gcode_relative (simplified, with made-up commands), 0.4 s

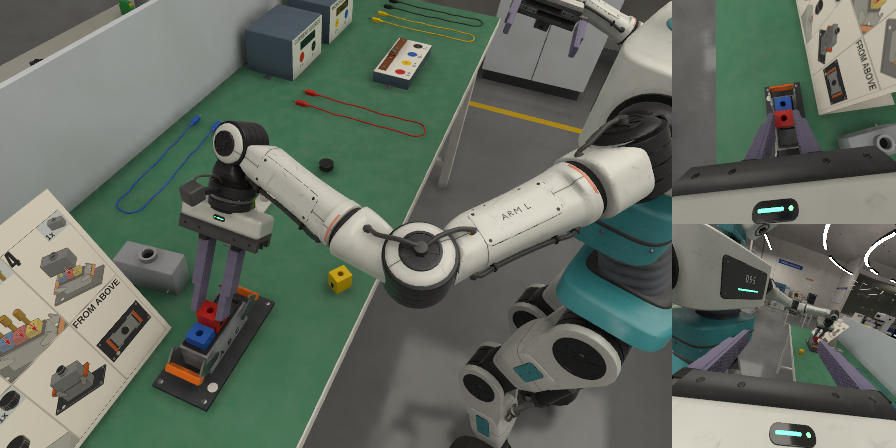R 341 -148 308, -33 94 -7, 93 33 14, 128. L 427 656 104, -17 48 -86, 95 33 0, 33. Base. Camera 4 877 753, 45 -54 -71, -74 -67 4

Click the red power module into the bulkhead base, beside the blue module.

T2 G91 G1 X0.6 Y-0.8 Z-23.5 A0.0 B0.0 C0.0 S22.2
